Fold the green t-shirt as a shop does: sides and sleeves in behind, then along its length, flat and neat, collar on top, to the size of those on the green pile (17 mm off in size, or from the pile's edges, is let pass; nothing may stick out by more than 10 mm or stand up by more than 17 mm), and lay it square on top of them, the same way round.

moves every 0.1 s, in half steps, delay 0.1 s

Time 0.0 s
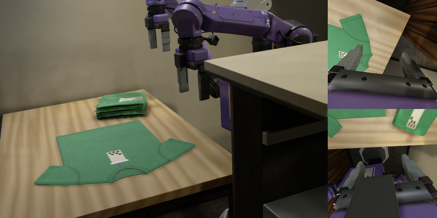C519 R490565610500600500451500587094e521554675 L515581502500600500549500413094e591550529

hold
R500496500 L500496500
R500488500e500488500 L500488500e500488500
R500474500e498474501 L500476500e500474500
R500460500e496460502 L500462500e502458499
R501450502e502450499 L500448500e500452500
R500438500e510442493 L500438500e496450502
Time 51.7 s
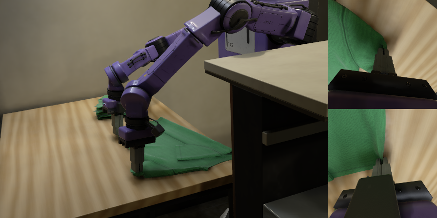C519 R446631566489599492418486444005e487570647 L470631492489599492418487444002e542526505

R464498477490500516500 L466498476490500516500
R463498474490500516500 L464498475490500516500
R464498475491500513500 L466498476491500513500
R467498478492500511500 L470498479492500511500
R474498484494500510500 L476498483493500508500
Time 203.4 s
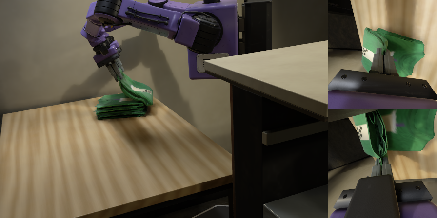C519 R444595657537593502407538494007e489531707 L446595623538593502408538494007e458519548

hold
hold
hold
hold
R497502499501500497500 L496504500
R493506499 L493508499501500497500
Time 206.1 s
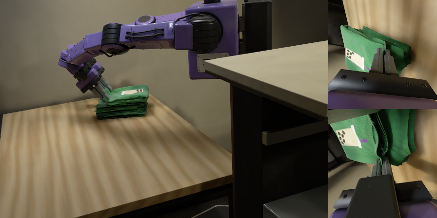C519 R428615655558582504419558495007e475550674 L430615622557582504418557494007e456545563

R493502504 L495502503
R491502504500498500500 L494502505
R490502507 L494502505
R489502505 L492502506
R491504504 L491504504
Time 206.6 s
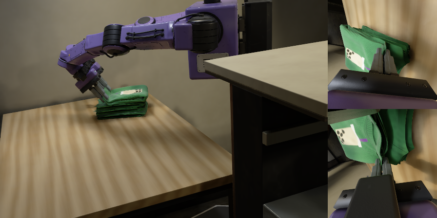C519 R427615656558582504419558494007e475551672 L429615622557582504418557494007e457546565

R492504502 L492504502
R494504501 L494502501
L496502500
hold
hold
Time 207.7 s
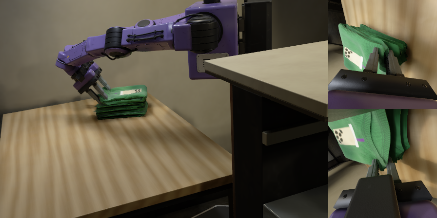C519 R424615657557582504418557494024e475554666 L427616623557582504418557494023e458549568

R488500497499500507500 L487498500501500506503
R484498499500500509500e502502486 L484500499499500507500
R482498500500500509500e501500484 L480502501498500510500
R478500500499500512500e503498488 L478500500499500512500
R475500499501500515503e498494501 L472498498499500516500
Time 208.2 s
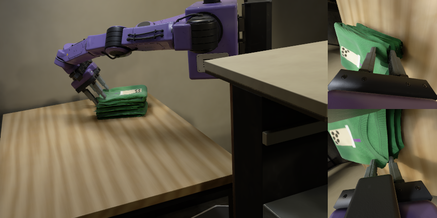C519 R421615656553585503415553494032e475555661 L424615623553585504415553494034e458548569

R470500497500500518500 L472498498499500516500
R468498498500500518500 L470498499499500516500
R467496501500498518500 L470496499499500516500
R469494500499498516500e499484512 L469494500498500519500
R468490498497500517500e499478525 L470490499500500518500
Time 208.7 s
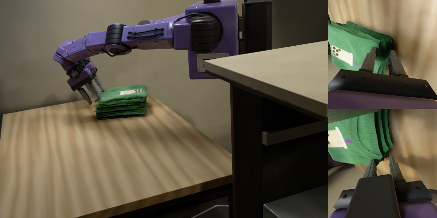C519 R415615656542591503410542494035e475553661 L417615622542590503410543493034e458546570

R470484499497500517500e498470537 L472484498500500518500
R475474499497500517500e501458553 L477472498499500516500
R482462500499500516500 L482462500499500516500
R491448500499500516500 L492450502498500514500e497452475
R504440500500500513500 L504440500500500513500e494442465
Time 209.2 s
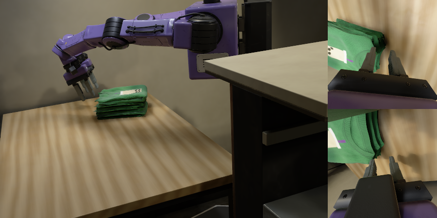C519 R409611656530595502405530493035e474546669 L411610622530595502405530493034e457540567

R516436501498500510500 L515436499498500510500e499440467
R522444500499500507500 L522444500499500507500e504444467
R518462500 L519462502
R510482502
hold
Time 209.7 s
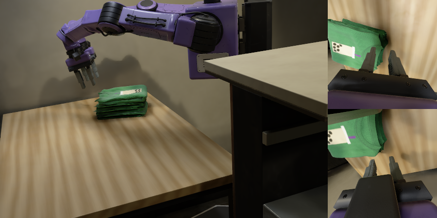C519 R411598656522598502403522492035e477533683 L414598622522597502403522493034e457528560

L499502498
hold
R502500499
hold
hold
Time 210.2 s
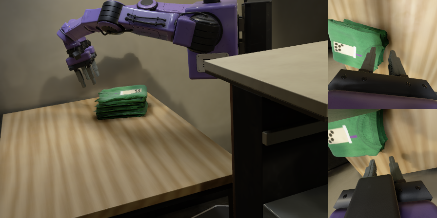C519 R412598656522597502403523492035e478533683 L414598622523597502403523493034e457527560

R504490500498502501504 L504490500501500502505
R513480500499502503512 L511480499499500503513
R524464499500502504500 L522464500500502504500
R536454500500502504512 L533452499500502504512
R547442500499502507500 L545442500501502506500
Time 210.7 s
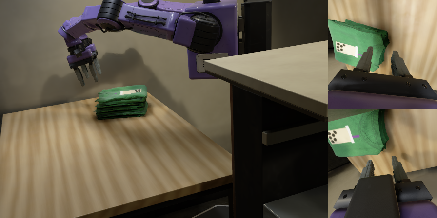C519 R414595656521598502403521493047e479530687 L416595622521598501403521493047e458524559

R557436499499502507512 L553436499499502507511
R565432497499502507500 L562434499500502509500
R572434498499502507511 L570434497500504509512
R577438498499502507500e559456558 L575438499499504507500e529442464
R581446498499502507506 L580446499499502507505
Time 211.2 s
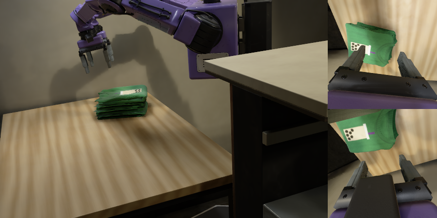C519 R426581656515599501401515495082e489517699 L428581622515599501401515495082e463509551

R584456499498504505500 L580458499498502505500
R587466500499504503503 L582468500500504504504
R591476500501504502500 L586474498499504503500
R592480497500504500500e556486542 L588480497e526468481
R586486498 L581484498498504501500
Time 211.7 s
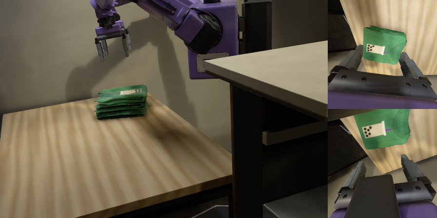C519 R445572656509600500400509497091e503509710 L446572622510600501400510497091e470498545

R573490500500502500504 L569490500500504500503
R556494501500502500500 L552494501
R542498500 L538498499
R524500499 L522500500
R511500499
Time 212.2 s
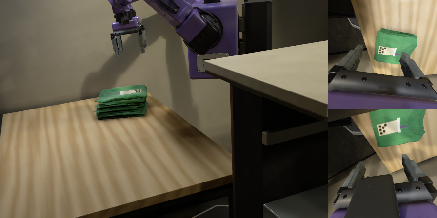C519 R461569655508600500400508499094e513508717 L461569621509600500400509499094e474493542

hold
hold
hold
hold
hold
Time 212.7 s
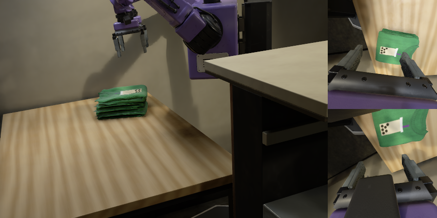C519 R462569655509600500400509499094e513508718 L462569622509600500400509499094e474493542

hold
hold
hold
R500500500
hold
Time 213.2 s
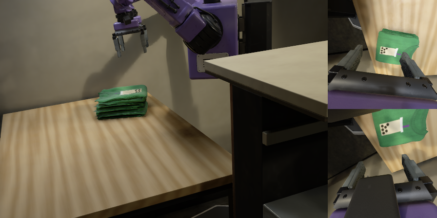C519 R462569655509600500400509499094e513508717 L462569622509600500400509499094e474493542

done
